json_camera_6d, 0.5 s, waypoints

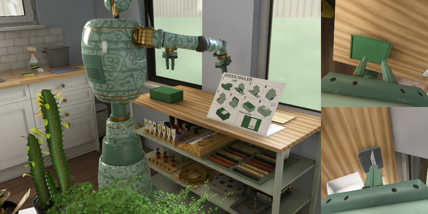R 438 -216 2115, 24 87 44, 75 -45 48, 0. L 71 -286 2292, 4 95 31, 70 19 -68, 40. Base. Camera 677, -4 -95 -31
{"right": {"position": [0.438, -0.216, 2.115], "rotation": [-0.612, -0.215, 0.761, 0.754, -0.450, 0.479], "gripper": 0.000}, "left": {"position": [0.071, -0.286, 2.292], "rotation": [0.710, -0.241, 0.662, 0.704, 0.194, -0.684], "gripper": 0.040}, "base": [0.000, 0.000, 0.000]}

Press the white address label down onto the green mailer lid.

{"right": {"position": [0.248, -0.229, 2.184], "rotation": [-0.657, -0.218, 0.722, 0.594, -0.740, 0.317], "gripper": 0.000}, "left": {"position": [0.072, -0.274, 2.295], "rotation": [0.704, -0.242, 0.668, 0.710, 0.192, -0.678], "gripper": 0.040}, "base": [0.000, 0.000, 0.000]}
